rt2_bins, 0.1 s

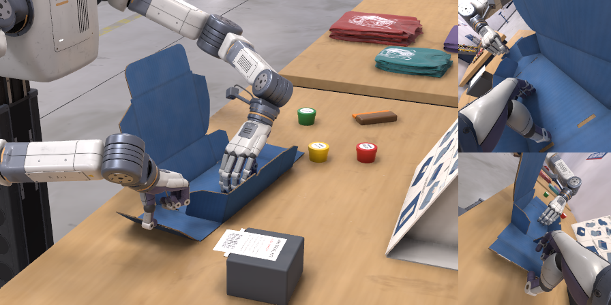R 507 -299 854, 2 13 -99, 13 98 13, 30, tips 14 13 109, 17 72 108, 6 44 74, -10 40 66, -21 39 60. L 551 -17 815, 1 -2 -100, 23 97 -2, 90, tips 16 9 123, 22 -96 125, 5 -95 124, -12 -96 122, -27 -97 106. Base. Camera 1137 -1439 1571, -36 84 -41, 92 39 0

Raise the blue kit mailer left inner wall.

0 127 130 131 128 128 128 185 128 128 128 128 126 128 128 128 128 128 128 128 128 128 128 128 128 128 128 128 128 56 128 128 128 128 128 128 128 128 128 128 128 128 128 128 128 128 128 128
